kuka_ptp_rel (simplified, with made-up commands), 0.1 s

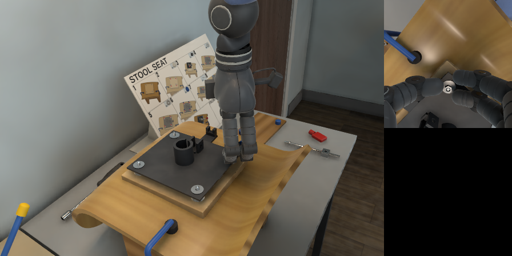R joints 19 126 -22 134 -65 24 49, 395 -588 234, -1 0 -100, 22 98 0, 11, tips 0 -18 159, 15 15 160, -15 17 160. Torso joints 600. Base. Camera 601 -107 625, -21 -81 -54, -95 29 -7

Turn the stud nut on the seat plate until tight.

PTP_REL {A1 -0.52, A2 0.75, A3 -0.12, A4 -0.08, A5 0.85, A6 0.23, A7 -9.86}
GRIP(10.8)
SET_torso({t1 -0.8})
